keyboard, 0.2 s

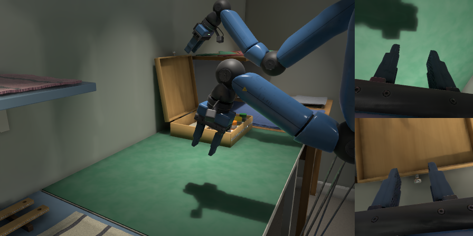R 62 44 1307, -56 76 34, -52 0 -85, 46. L 75 297 744, -27 95 16, -81 -31 49, 46. Base. Camera 426, 0 27 96, 100 1 0

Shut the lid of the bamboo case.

R> a16 r6 w10 i1 j1
